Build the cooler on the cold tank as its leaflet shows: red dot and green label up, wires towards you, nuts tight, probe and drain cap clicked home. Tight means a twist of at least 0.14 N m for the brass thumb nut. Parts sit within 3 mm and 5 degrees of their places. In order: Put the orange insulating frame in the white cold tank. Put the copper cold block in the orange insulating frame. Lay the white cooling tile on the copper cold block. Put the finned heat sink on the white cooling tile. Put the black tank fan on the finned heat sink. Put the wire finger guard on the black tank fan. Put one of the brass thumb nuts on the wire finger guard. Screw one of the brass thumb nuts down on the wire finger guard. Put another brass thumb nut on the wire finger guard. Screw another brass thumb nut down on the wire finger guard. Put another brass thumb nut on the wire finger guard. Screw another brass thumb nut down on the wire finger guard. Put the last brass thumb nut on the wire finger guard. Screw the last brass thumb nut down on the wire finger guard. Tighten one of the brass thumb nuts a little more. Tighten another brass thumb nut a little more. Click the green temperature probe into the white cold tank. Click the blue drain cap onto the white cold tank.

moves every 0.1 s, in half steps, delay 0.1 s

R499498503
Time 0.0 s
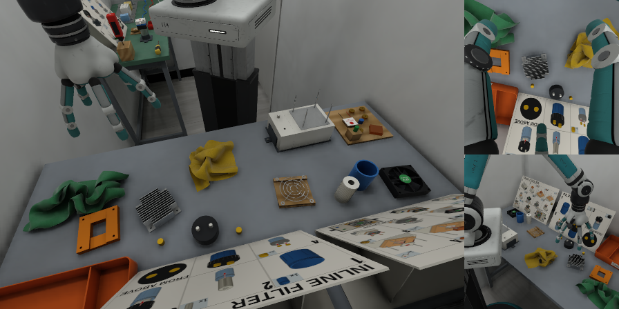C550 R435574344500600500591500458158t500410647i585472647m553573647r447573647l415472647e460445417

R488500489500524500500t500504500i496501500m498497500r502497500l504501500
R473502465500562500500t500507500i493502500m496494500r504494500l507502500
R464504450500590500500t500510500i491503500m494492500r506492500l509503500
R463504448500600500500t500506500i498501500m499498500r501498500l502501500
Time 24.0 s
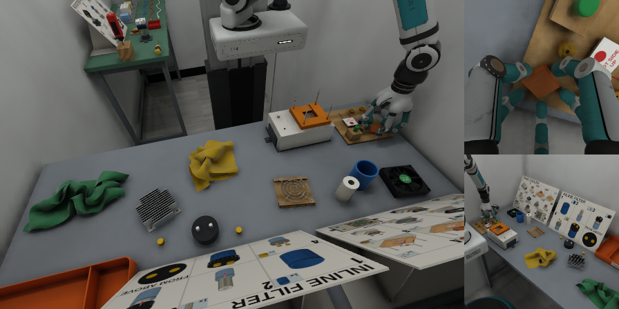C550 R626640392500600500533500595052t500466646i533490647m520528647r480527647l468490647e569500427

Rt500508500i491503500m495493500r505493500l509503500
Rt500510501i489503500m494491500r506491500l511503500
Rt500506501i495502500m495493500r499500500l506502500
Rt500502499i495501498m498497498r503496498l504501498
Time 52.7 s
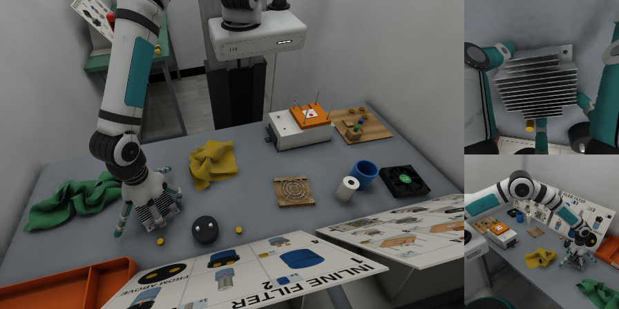C550 R442641320500600500591500458103t500437647i612463630m534547647r466546647l389464631e474514392

Rt500514499i494502505m495492499r506490499l507502506
R501498502i494502505m494491499r507488499l506502505
Ri494502505l505502504
Ri494502504
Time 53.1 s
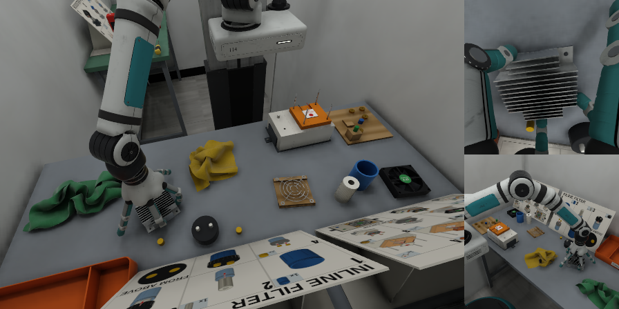C550 R442642320500600500591500458101t500440647i604466637m534546647r466547647l397466638e474514392

hold
R502492503
R510464508500498500500i496502503r506488499l501500501
R522432517500494500500i494502503m495493499
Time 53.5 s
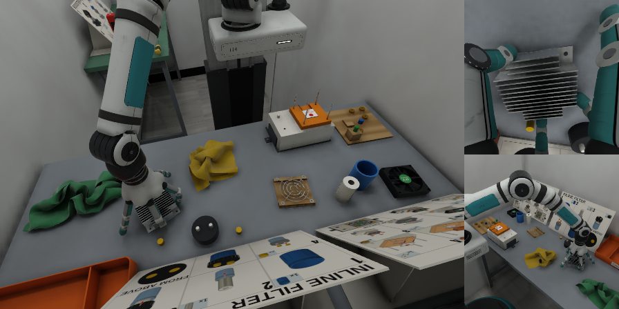C550 R442641321500600500591500458100t500439647i599468640m534546647r466546647l400467640e475511393

R553416535498486501500
R581422553500480500500i498501501r506487498
R599434563500476500500i497501501
R604446567502472499500i496501502
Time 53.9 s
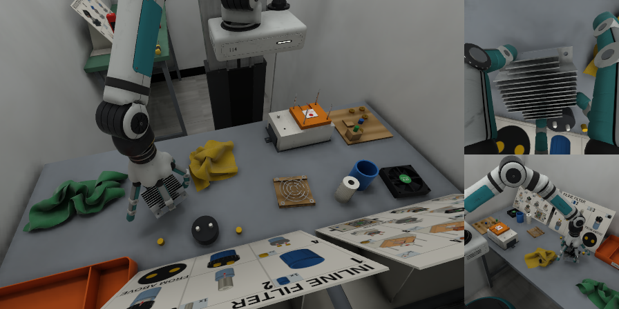C550 R455625329500600499595500468100t500439647i593470643m534545646r465546647l401468640e484493402

R607454570502470499500
R606460571502470499500
R606462571502470499500
R607464570502468499500
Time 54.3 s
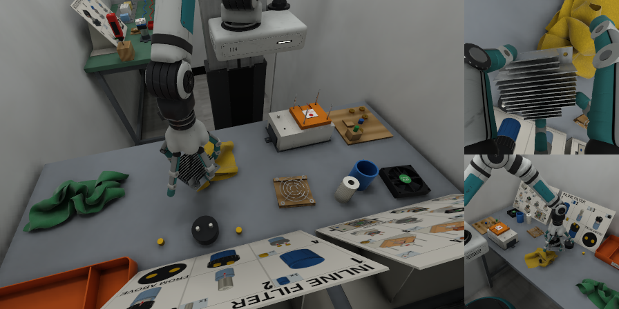C550 R478616343500600500599500489100t500439647i589471645m534544646r465546647l401468640e496479414

R607464570500466500500
R607464570502466499500
R607464570502466499500m494495500
R607464570502466499500
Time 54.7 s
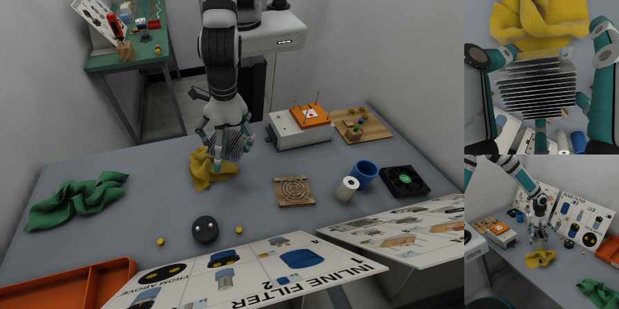C550 R501609357499600500599501513100t500439647i589471645m534544646r464546647l401468640e506470428

R606464571502466499500
R606464571502468499500
R607464570501468497500
R607464570501468497500
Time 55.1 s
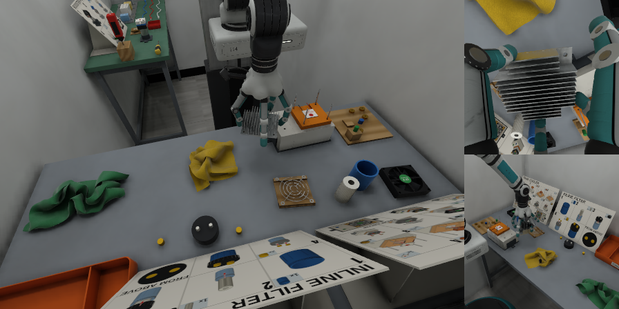C550 R524602372499600500593501537100t500439647i589471645m533545647r464546647l401468640e512465442

R607468570502470499500
R607474570502472499500
R607482570503474498500
R604494567502476496500
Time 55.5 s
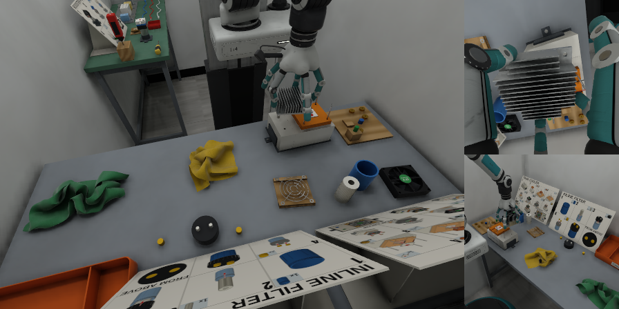C550 R547596386498600500583502556100t500439647i589471645m533545647r464546647l401468640e515463452

R580516552501482497500
R552534534502488499500
R524526516
hold
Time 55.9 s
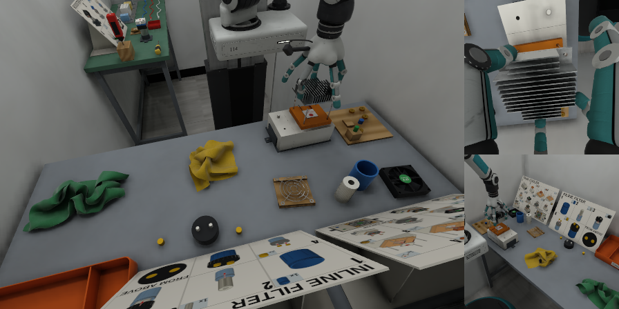C550 R562601396498600500576501565100t500440647i589471645m533545647r464546647l401468640e520464450

R498498501m496496499r509487498
hold
hold
hold
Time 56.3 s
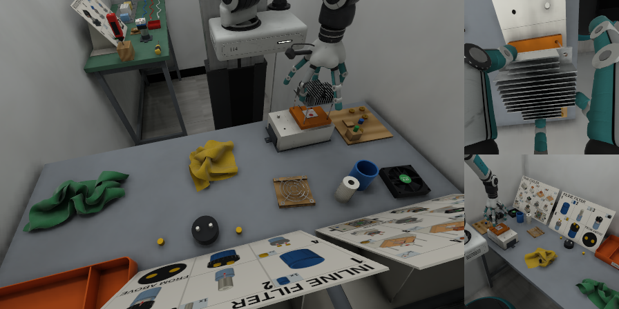C550 R563601396499600501576500565100t500440647i589471645m533545647r464546647l401468640e520464450

R497496499
R496498500
R496498500
hold
hold
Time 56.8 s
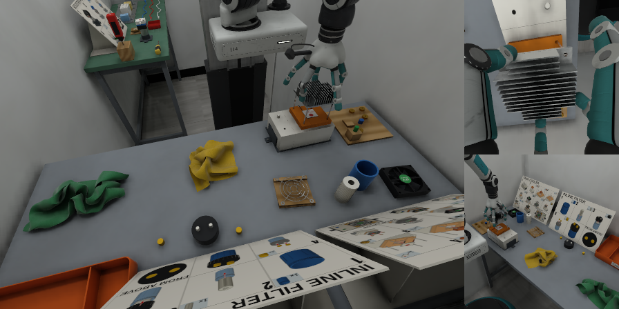C550 R563601396499600501576500565100t500440647i589471645m533545647r464546647l401468640e520464449

R498498501500498500500
R497500502
R497502502502498499500
R497504502502498499500t499512499r510486498
R498506501500498500500
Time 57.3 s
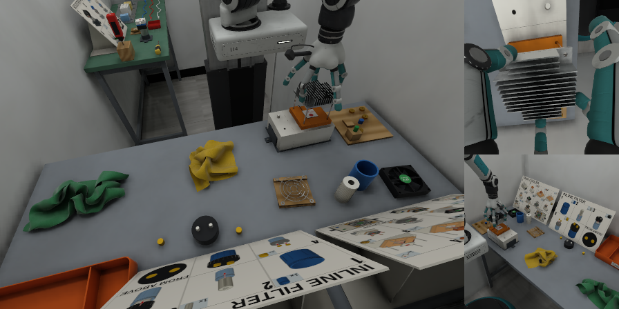C550 R562602396499600501575500566100t500440647i589471645m533545647r464546647l401468640e521464449

R498506501
R498508501
R497508499
hold
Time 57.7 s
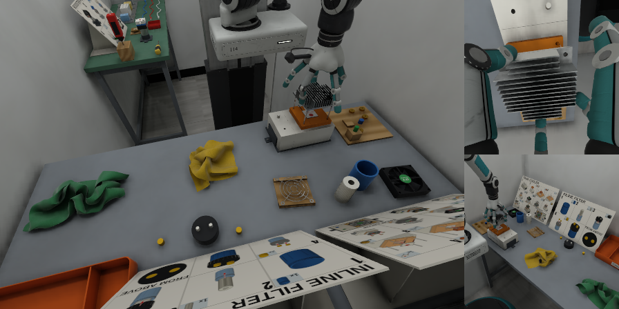C550 R563604396499600501574500567100t500440647i589471645m533545647r465546647l401468640e522464447

R497498502
hold
hold
hold
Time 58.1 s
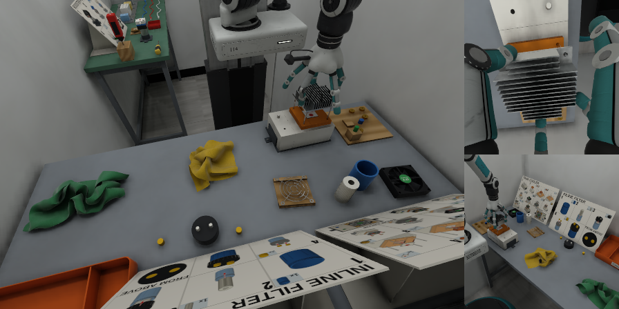C550 R562605396499600501574500567100t500440647i589471645m533545647r465546647l401468640e522464447

hold
R498520501
R498542501
R498552501
R497548499
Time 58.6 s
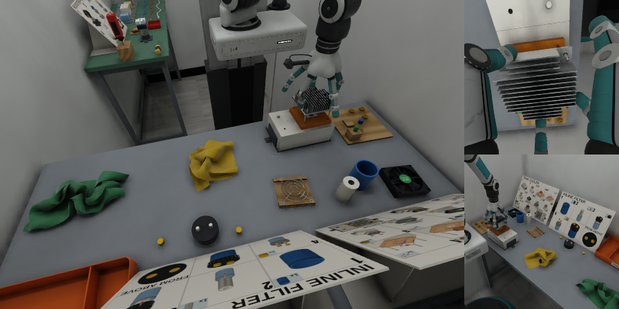C550 R562611396499600501574500567100t500440647i589471645m534545647r465546647l401468640e526467442

R497536502
R497522502
R497508502m496497500r509485498
R498500501
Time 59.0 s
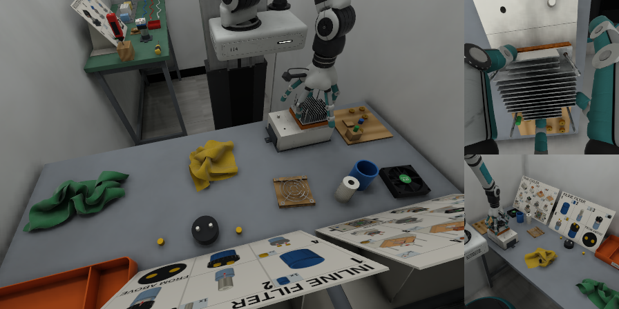C550 R562618396499600501574500567100t500440647i589471645m534545647r465546647l401468640e530469437

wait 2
R498498501t500506500m498498500r504493499
Rt500501500m500499500r500500501
Rt500499500m500501500r500501500
Rm500501500r500501500
Rt500499500m500501500r499500500
Rt500499500m501502500r499500500
Rt500495500i502500499m503505500r497504500l499500499
Rt500494500i512496493m504507500r497505500l493498495
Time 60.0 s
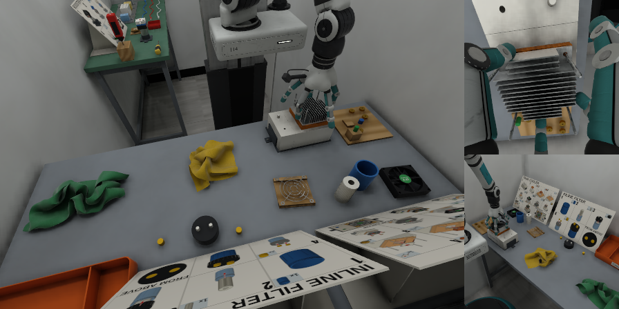C550 R563618396499600501574500567105t500437647i589471645m535547647r463548647l401468640e530469437

Rt500496500i516495490l490497492
Rt500500499i515495490
R498482501t500502500i512496491r500502500l493498494
R497452499i508497493l493498494
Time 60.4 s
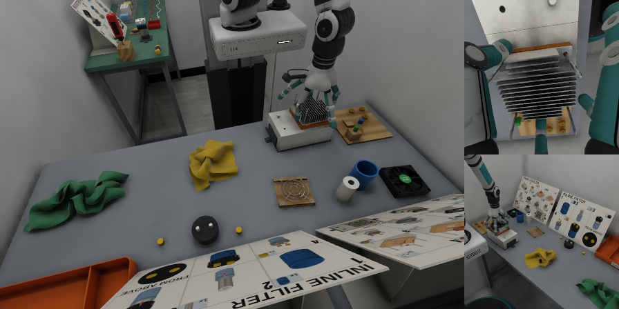C550 R563618396499600501574500567116t500433646i605466636m538553647r461552647l394465635e529469438

R508422495500494500500i506498495
R529402489500486500500i504499497l497499497
R559416477500476500500
R590454463500470500500
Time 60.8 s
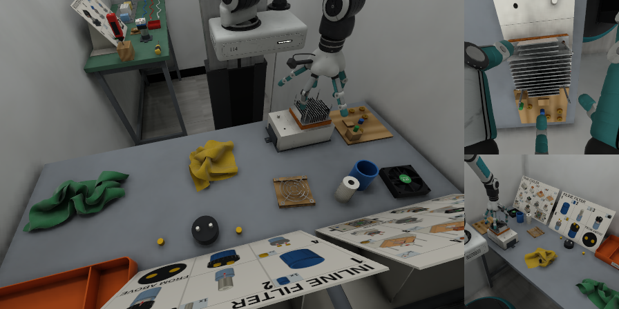C550 R567601394499600501570500572116t500434647i613463629m539553647r461553647l388464630e523465447

R608496451502466499500l498499498
R612520446502464499500
R607532440499462498500
R600536433498460497500l499500499
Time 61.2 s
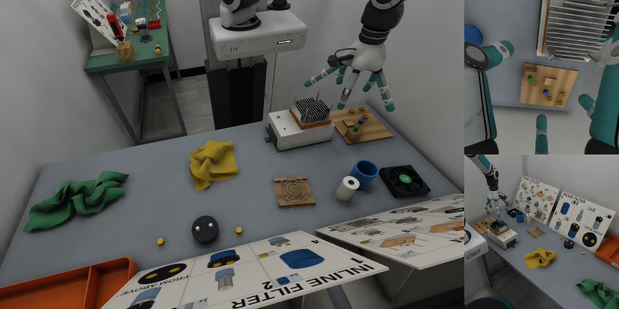C550 R590601383499600501549500587116t500434647i613464629m539553647r461553647l387463629e538473435

R590538422499460498500
R581538411499460498500
R572538400498462497500
R562538395498464497500
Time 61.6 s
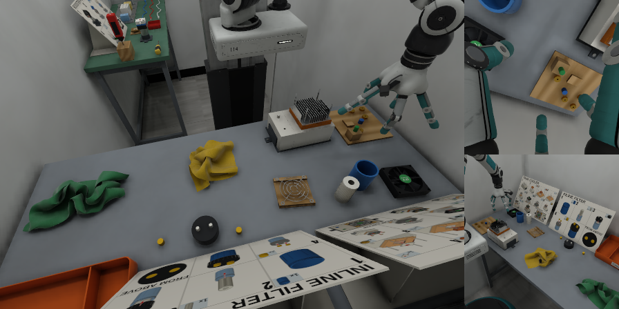C550 R609609365498600501521499598116t500434647i613464629m539553647r461553647l387464629e552488421

R555546395498466497500
R548558399498468497500
R537568420498472497500
R523570450499482498500
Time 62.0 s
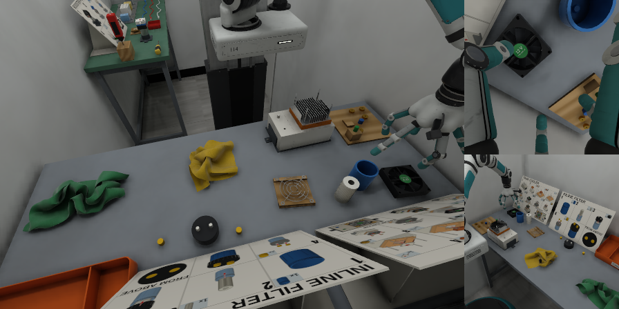C550 R620620343499600501497499600116t500434647i613464629m539553647r461553647l387464629e561510408

R508552476497490499500
R499524491
hold
R497498502499500498500
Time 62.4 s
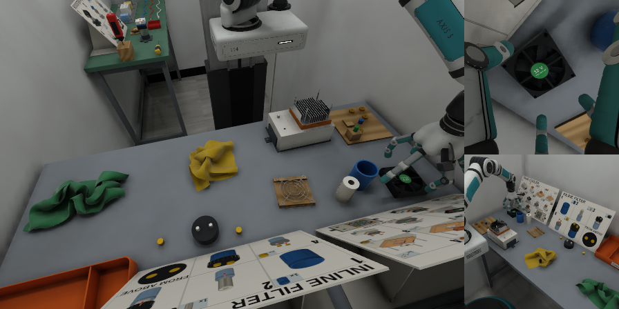C550 R623629338499600500490500600116t500434647i613464629m539553647r461553647l387464629e562517405

hold
R498510501
R498530504
R498544504
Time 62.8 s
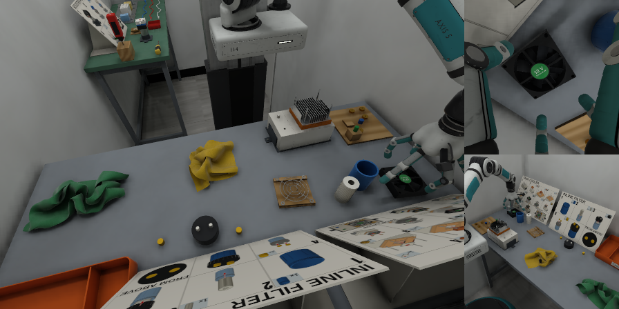C550 R623631338500600500490500599116t500434647i613464629m539553647r461553647l387464629e563519405

R499546503
R498538504
R497526502
R498514501t500503500m498498500r501498500
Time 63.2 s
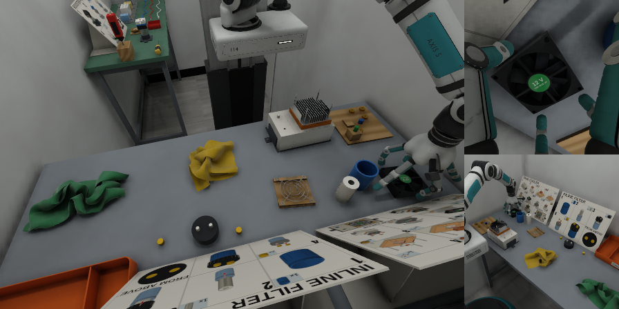C550 R623640339500600500490500599116t500434647i613464629m539553647r461553647l387464629e564524403

Rt500507500m496495500r503495500
Rt500510500m494492500r505493500
R497498502t500509500m494491500r507491500
Rt500507500m493491500r507491500
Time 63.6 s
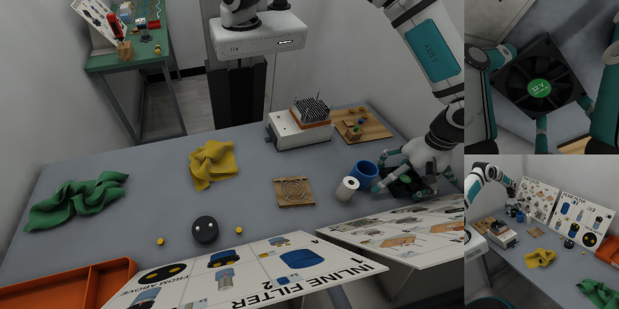C550 R623642339500600500490500600102t500442647i613464629m534548647r465548647l387464629e564525403

Rt500500499m500499500r500500499
Rt500504499i499500501m499498499r500499499l501500501
Rt500509499i496501503m498495499r502497499l504501503
Rt500510499i493502506m496493499r503494499l507502506
hold
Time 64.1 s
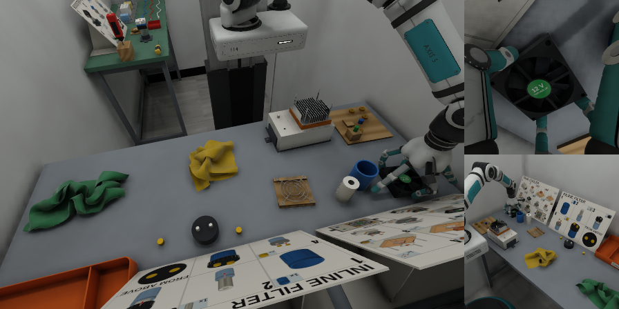C550 R623642339500600500490500600099t500442646i610464632m533547647r467547646l390464632e564525403

Rt500511499i494502505m495491499r504492499l506502505
Ri494502505m496491499l506502505
Ri494502505r503493500l506502505
Rt500510499i494502504l506502504
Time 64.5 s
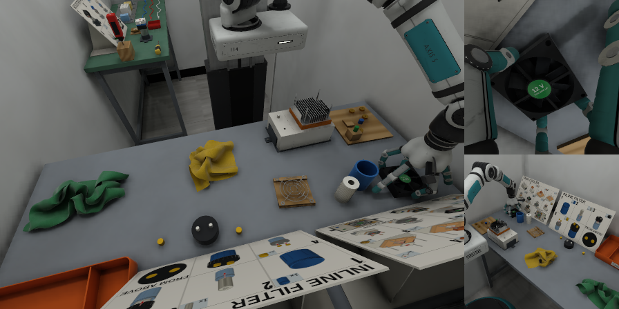C550 R623642339500600500490500599098t500443646i603466638m533546646r467546646l397466638e564525403

Ri497501502l503501502
hold
Ri498501501m497491499l502501501
R497496502
hold
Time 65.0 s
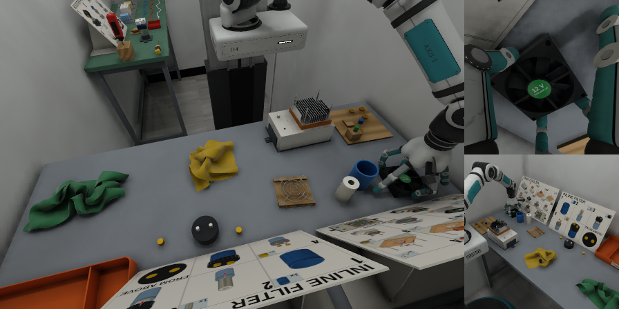C550 R623642339500600500490500600098t500443646i597469642m533546646r467546647l403469642e564525403

Ri497501502r502492499l503501502
hold
hold
R497464502
R495430503
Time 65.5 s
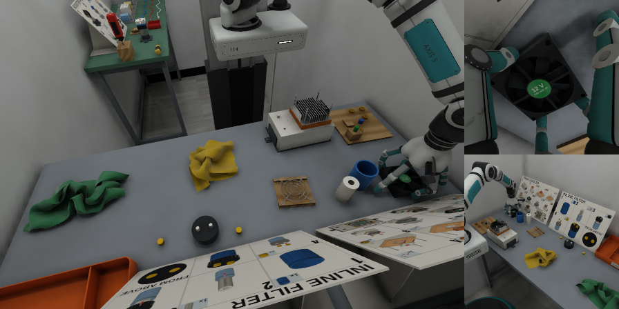C550 R622642339500600500490500600097t500442646i594470643m533546646r467546646l406470643e564523404

R490400506499498498500
R480390513
R467386518500496500500
R450396526m498491500r501493500
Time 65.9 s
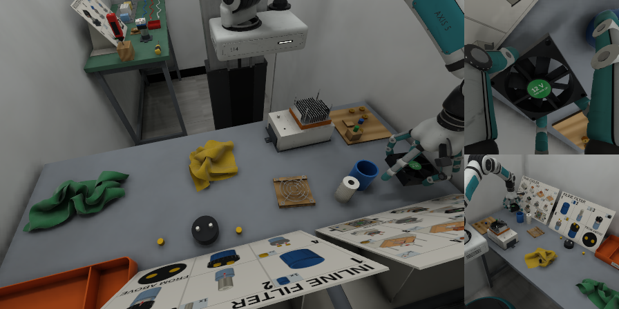C550 R620621340501600499489501599097t500442646i594470643m533546646r467546646l406470643e558506409

R431416536503496501500
R413438545503496501500
R403462552500496500500
R402482554500496500500
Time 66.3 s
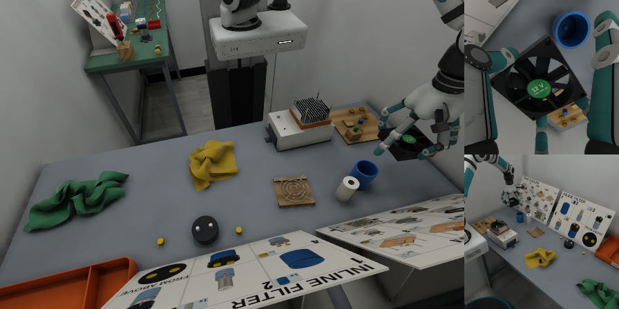C550 R605605349501600500486501599098t500442646i594470643m533546647r467546647l406470643e547487418

R419504544501496502500
R444516531
R470514516
Rm499490499r501492499
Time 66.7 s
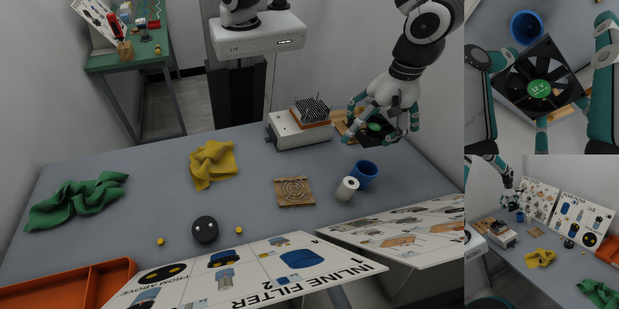C550 R590606357501600500484501599098t500442646i594470643m533546647r467546647l406470643e541481422

hold
hold
R497498502 B497502500
B487507501
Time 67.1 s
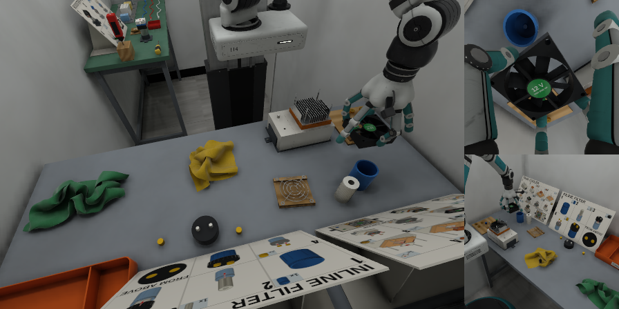C550 R590607357500600500484500599097t500442647i594470643m534545647r467545647l406470643e541481422

B474514502
B465519503
B463521503
B468518502
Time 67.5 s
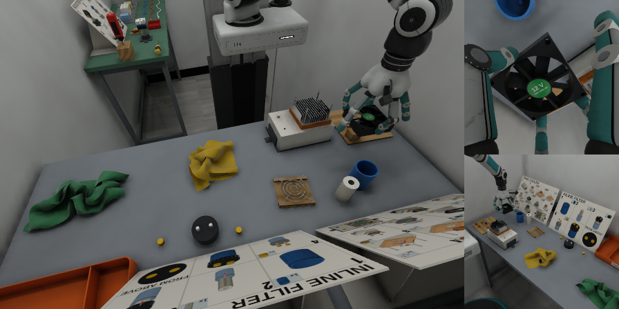C550 R595606373500600500483500599097t500442647i594470643m534545647r467545647l406470643e546481437

B480511501
hold
hold
hold
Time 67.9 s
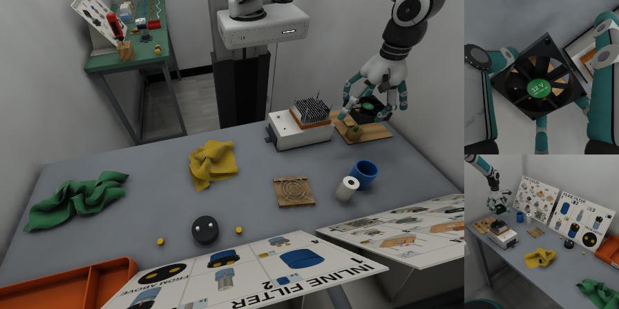C550 R597607378500600500483500599097t500442647i594470643m534545647r467545647l406470643e547481442

R501498502
hold
hold
hold
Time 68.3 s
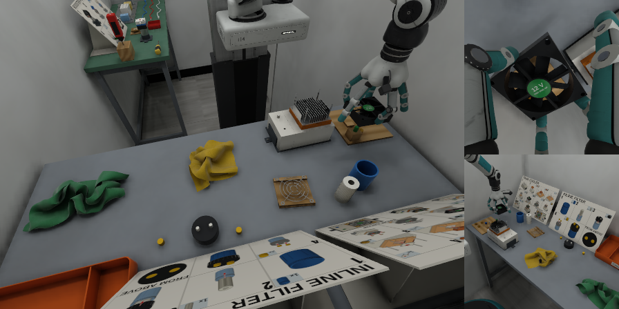C550 R597607378500600500483500599097t500442647i594470643m534545647r467545647l406470643e548481442

hold
R482466509r499492500
R462438519500498500500
R426440537500496500500
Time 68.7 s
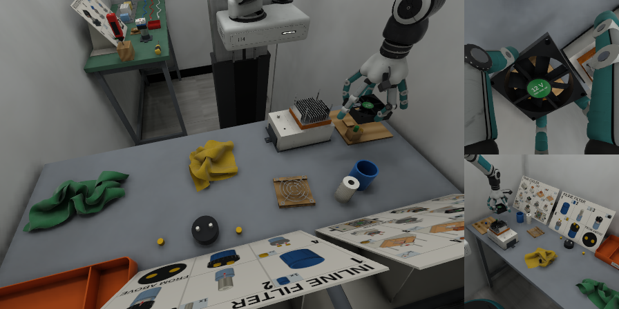C550 R594600380500600500482500598098t500442647i594470644m534545647r466545647l406470643e544477446

R398464552500494500500
R384488556500494500500
R387504557500496500500
R407522547501496502500
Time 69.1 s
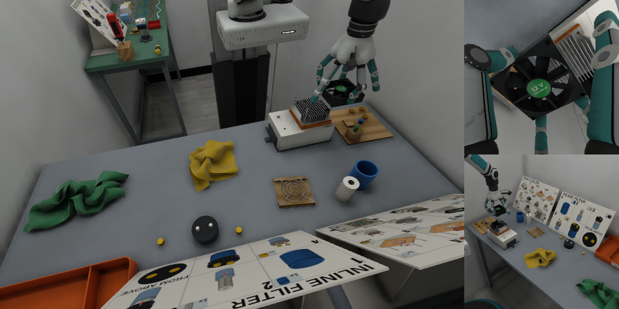C550 R572597391501600499479501598097t500442647i594470644m533545647r466545647l406470643e531468457

R434530534
R466522517
R487506506500500500500
hold
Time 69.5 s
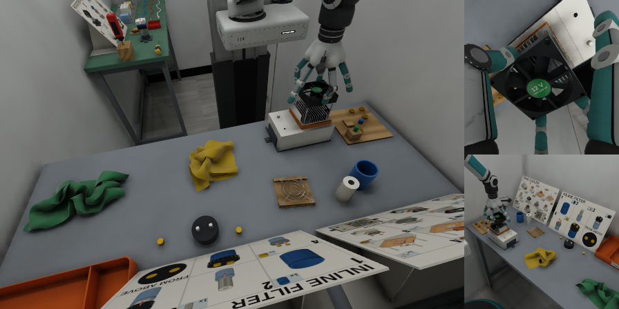C550 R563602396501600500477500597098t500442647i594470644m533545647r466545647l406470644e528467459

hold
R498500501
R498504501
R498506504500498500500
R498504504
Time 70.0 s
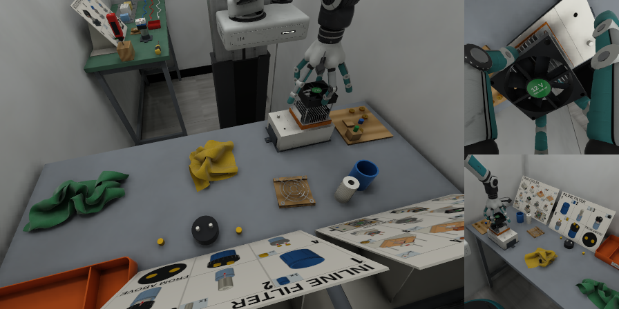C550 R563602396501600500477500597097t500442647i594470644m533545647r466545647l406470644e528467458

R498506504
R497508502
R498508501
R498508501
